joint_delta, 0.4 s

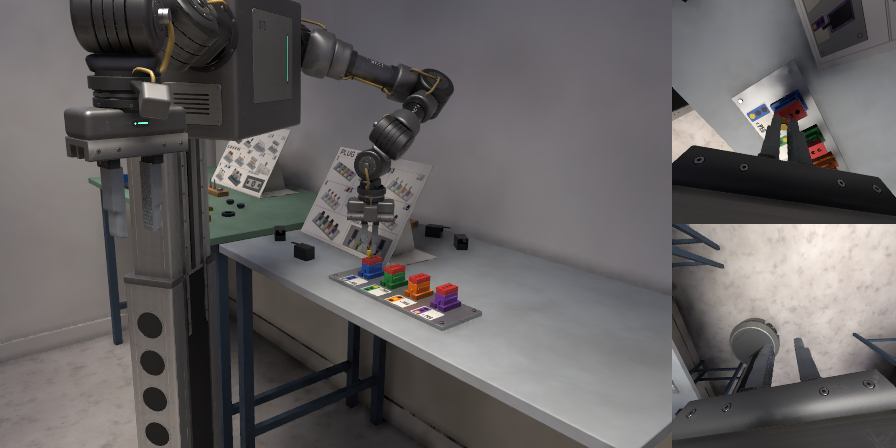R joints 41 120 -54 127 -70 13 -47, 202 -596 342, 0 1 -100, -44 -90 0, 28. L joints 74 27 -121 128 -67 -34 109, 300 207 84, 0 0 -100, 98 18 0, 11. Torso joints 915. Base. Camera 557 -1112 503, -24 93 -26, 97 26 2

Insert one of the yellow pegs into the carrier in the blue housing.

L482503500477513491472490 B500500500
